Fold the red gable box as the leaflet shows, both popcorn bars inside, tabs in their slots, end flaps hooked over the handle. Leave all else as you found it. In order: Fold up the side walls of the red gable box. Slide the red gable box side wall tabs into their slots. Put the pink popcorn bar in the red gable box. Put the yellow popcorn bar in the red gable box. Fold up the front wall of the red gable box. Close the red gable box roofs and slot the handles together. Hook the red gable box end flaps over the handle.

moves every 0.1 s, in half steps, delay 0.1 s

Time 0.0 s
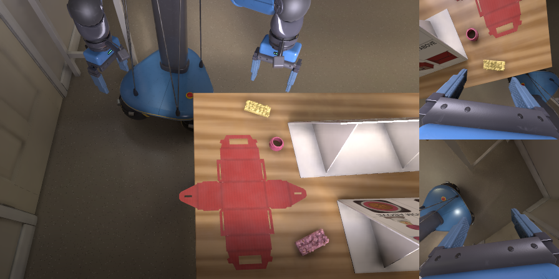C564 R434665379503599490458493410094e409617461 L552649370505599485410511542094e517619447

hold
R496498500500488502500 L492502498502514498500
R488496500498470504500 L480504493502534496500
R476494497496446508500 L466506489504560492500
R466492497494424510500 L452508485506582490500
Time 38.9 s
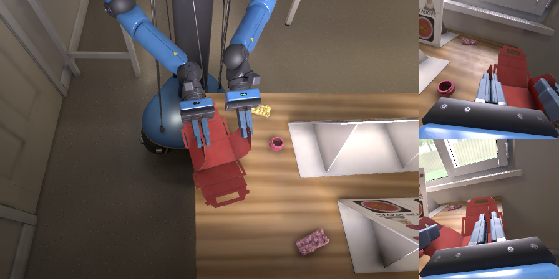C564 R504663325521511403402500479013e435641436 L535664333517538409402499482006e555637460

hold
L497500505500504500510
L497500505500504500507
hold
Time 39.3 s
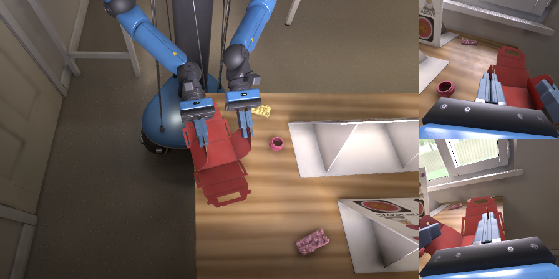C564 R505663325522511403402500478002e435641436 L535664332517538409402499482006e555637460

hold
hold
hold
L500500498496500499500
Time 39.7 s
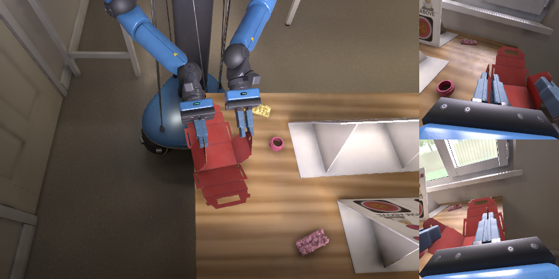C564 R505663324521511403402500479001e436641435 L535664333515538409401499483013e555636461

L501498496488498497500
L504496493479498495500
L506496491471496493500
L506496491469496492500
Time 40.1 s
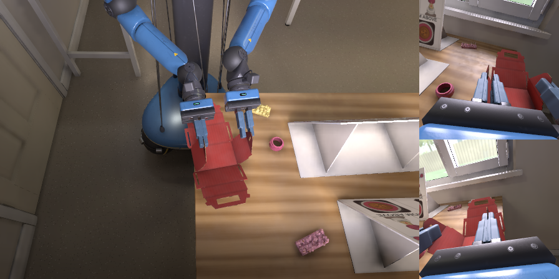C564 R505663324521511403402500479001e436641435 L536664332517530406402500482013e556636461

L504496493474498496500
L501496496482500498500
hold
hold
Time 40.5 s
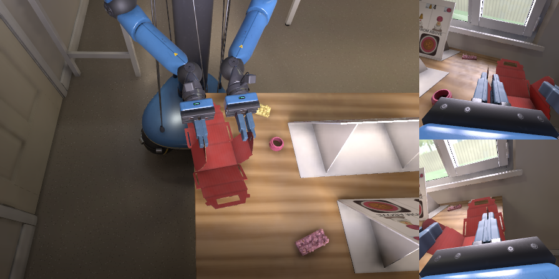C564 R505663324521511403402500479001e436641435 L537663331519511403402500480013e556637459

hold
L500498500500500500487
hold
L500500500
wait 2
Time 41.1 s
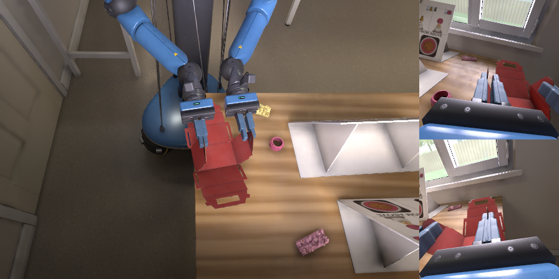C564 R505663324521511403402500479001e436641435 L536663331519510402402500480009e556637459

hold
hold
hold
R510498500 L508500500
R520496501 L518498500
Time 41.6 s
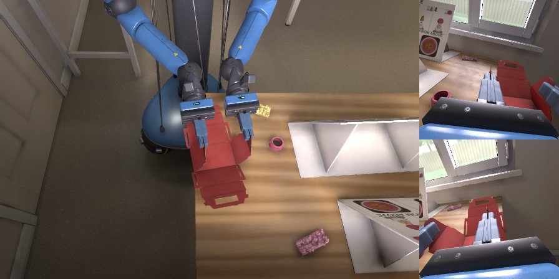C564 R505663324521511403402500479001e436641435 L537663331520510402402500480001e556637459

R528498503 L528498503
R533500502 L533498502
R531500501 L531500501
R524500502500500500540 L524502502500500500540
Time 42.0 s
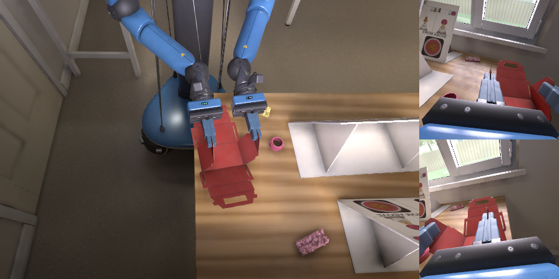C564 R511663324520511403402500479001e439641433 L543663331520510402402500480001e554636462

R514500501500500500540 L512502503500500500540
R504500501500500500540 L502500500500500500540
R498500500500500500540 L500500500500500500540
R500500500500500500540 L500500500500500500540
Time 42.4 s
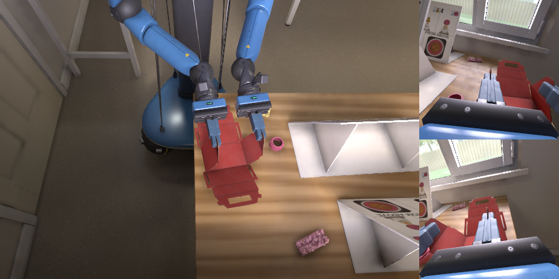C564 R513663325520511403402500480005e441641431 L545663331520510402402500480005e552636463

R500500500500500500540 L500500500500500500540
R500500500500498500533 L500500500500500500534
hold
hold
